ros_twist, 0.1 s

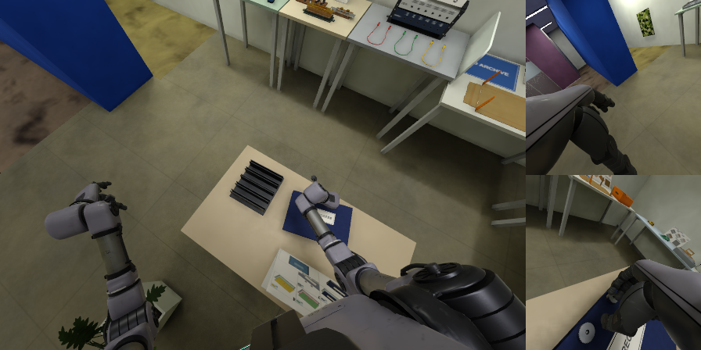R 290 -402 852, 0 -1 -100, -41 -91 0, 34, tips 15 24 124, 23 73 126, 5 72 125, -11 40 66, -27 38 59. L 575 432 1112, 14 -6 -99, -92 -39 -11, 96, tips 15 12 123, 26 -105 124, 5 -106 125, -16 -106 122, -40 -102 103. Base. Camera 212 -21 1766, 34 -14 -93, -37 -93 0

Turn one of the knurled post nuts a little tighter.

right_twist: {linear: {x: -0.043, y: -0.053, z: 0.000}, angular: {x: 0.04, y: 0.00, z: 0.69}}
right_gripper: {position: 0.037}
right_thumb: {thumb_x: 0.000, thumb_y: 0.000, thumb_z: 0.000}
right_index: {index_x: 0.000, index_y: 0.000, index_z: 0.000}
right_middle: {middle_x: 0.000, middle_y: 0.000, middle_z: 0.000}
right_ring: {ring_x: 0.000, ring_y: 0.000, ring_z: 0.000}
right_little: {little_x: 0.000, little_y: 0.000, little_z: 0.000}
left_twist: {linear: {x: 0.000, y: 0.000, z: 0.000}, angular: {x: 0.00, y: 0.00, z: 0.00}}
left_gripper: {position: 0.096}
left_thumb: {thumb_x: 0.000, thumb_y: 0.000, thumb_z: 0.000}
left_index: {index_x: 0.000, index_y: 0.000, index_z: 0.000}
left_middle: {middle_x: 0.000, middle_y: 0.000, middle_z: 0.000}
left_ring: {ring_x: 0.000, ring_y: 0.000, ring_z: 0.000}
left_little: {little_x: 0.000, little_y: 0.000, little_z: 0.000}
cmd_vel: {linear: {x: 0.000, y: 0.000}, angular: {z: 0.00}}
